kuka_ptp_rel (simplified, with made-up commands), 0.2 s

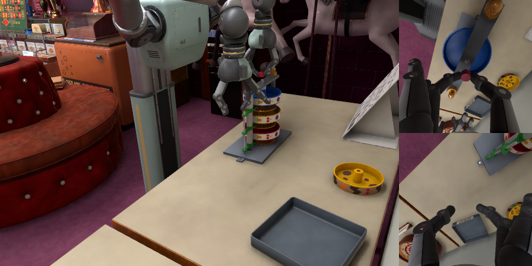R joints 134 46 -134 106 -74 26 83, 513 -318 1047, -1 0 -100, 51 86 -1, 41, tips 0 -30 145, 23 102 129, 0 29 147, -23 98 133. L joints 127 1 -110 93 -67 36 23, 477 -62 1083, 0 -1 -100, 94 34 -1, 13, tips 0 17 144, 23 -87 141, 0 -14 146, -23 -78 145. Torso joints 731. Base. Camera 942 -1075 1385, -54 73 -43, 82 57 -6

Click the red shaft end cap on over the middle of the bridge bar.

R: PTP_REL {A1 0.00, A2 -0.05, A3 0.03, A4 0.03, A5 -0.01, A6 0.01, A7 0.07}
R: GRIP(41.0)
L: PTP_REL {A1 -0.01, A2 1.82, A3 0.14, A4 2.20, A5 -0.01, A6 -0.77, A7 0.28}
L: GRIP(0.3)
